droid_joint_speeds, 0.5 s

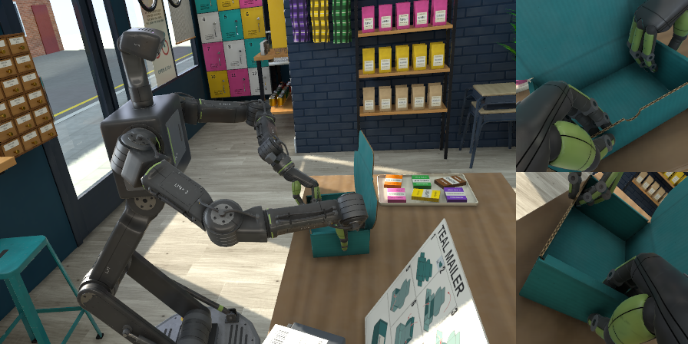R joints 60 34 -49 51 99 -81 -77, 573 -230 856, -1 12 -99, 13 98 12, 9, tips 15 36 123, 21 58 124, 4 61 125, -12 64 121, -28 65 109. L joints 77 21 -96 104 36 -57 98, 481 -76 884, -2 -38 -92, -99 15 -4, 0, tips 18 -44 122, 22 -57 125, 4 -55 123, -12 -53 121, -27 -54 109. Torso joints 413. Base. Camera 454 -1209 1523, -9 91 -40, 99 4 -12

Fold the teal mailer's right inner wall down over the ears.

[0.02, 0.00, -0.05, 0.05, -0.09, 0.03, 0.09, 1.00, 0.000, 0.000, 0.000, 0.000, 0.000, 0.000, 0.000, 0.000, 0.000, 0.000, -0.002, -0.001, 0.001, -0.002, -0.001, 0.02, 0.00, 0.01, 0.01, 0.03, -0.01, -0.01, 1.00, 0.001, 0.050, 0.025, 0.005, -0.039, 0.015, -0.001, -0.015, 0.005, -0.001, -0.008, 0.003, 0.000, -0.003, 0.000, 0.000, 0.000, 0.000, 0.000]
